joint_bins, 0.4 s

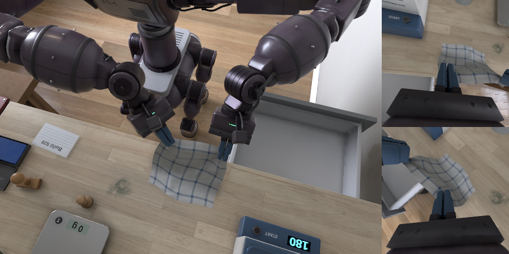R joints 134 22 -92 92 -107 43 57, 606 277 1036, 35 57 -74, 84 -54 -1, 2. L joints -33 101 58 126 71 -50 -132, 601 422 1039, 67 -3 -74, -3 -100 1, 2. Torso joints 138. Camera 813 417 1625, -40 -14 -91, -29 96 -2

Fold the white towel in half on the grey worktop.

152 139 145 159 140 149 149 0 134 99 180 153 163 77 113 0 128
